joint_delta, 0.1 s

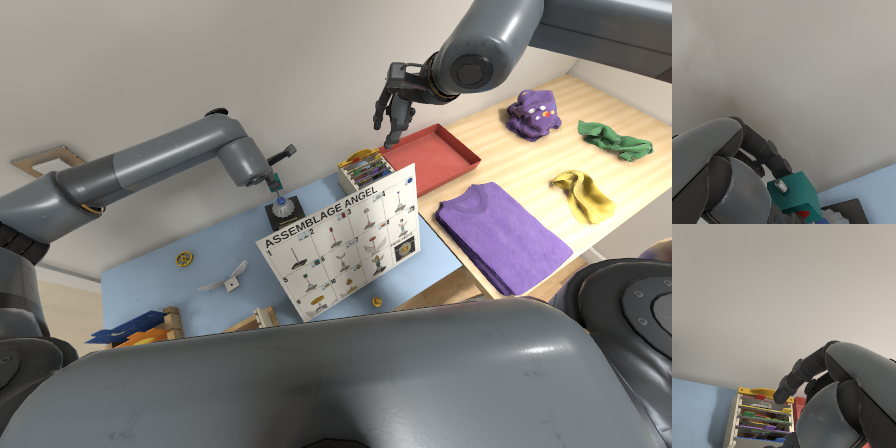R joints 75 93 -61 126 -98 62 -121, 482 -152 374, -1 17 -99, 100 1 -1, 25, tips 17 18 123, 26 74 125, 6 44 75, -13 40 66. L joints 52 59 -58 112 -142 80 -82, 546 128 181, 9 -18 -98, -86 -51 2, 13, tips 16 -25 123, 25 -64 125, 6 -45 63, -13 -42 57. Torso joints 746. Base. Head -7 61. Camera 115 -8 682, 48 -6 -88, -12 -99 0

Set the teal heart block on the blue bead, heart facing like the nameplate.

R500499500499500500500501t500500500i500500500m500500499r500500500 L474514505504491451518487t502489498i499511497m500500500r500501501 B500500500
